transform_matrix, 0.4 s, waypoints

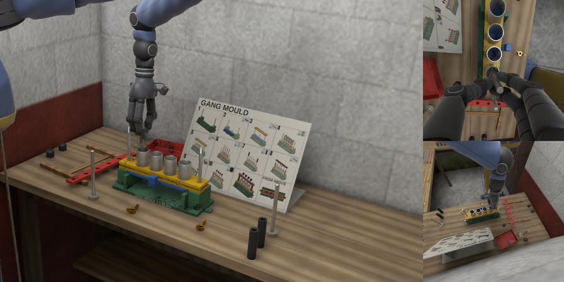R 633 -152 207, -12 -8 -99, -98 -12 13, 0, tips 0 -10 176, 15 14 179, -15 2 174. Base. Camera -565 -1238 860, 76 52 -39, 58 -81 6
matrix: 0.126 -0.984 -0.125 0.633 -0.990 -0.116 -0.082 -0.152 0.066 0.134 -0.989 0.207; gripper: 0.000; thumb: 0.000 -0.010 0.176; index: 0.015 0.014 0.179; middle: -0.015 0.002 0.174
base: 0.000 0.000 0.000

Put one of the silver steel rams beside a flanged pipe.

matrix: 0.126 -0.984 -0.126 0.633 -0.990 -0.116 -0.082 -0.152 0.066 0.135 -0.989 0.206; gripper: 0.023; thumb: 0.000 -0.025 0.176; index: 0.015 0.027 0.178; middle: -0.015 0.021 0.177
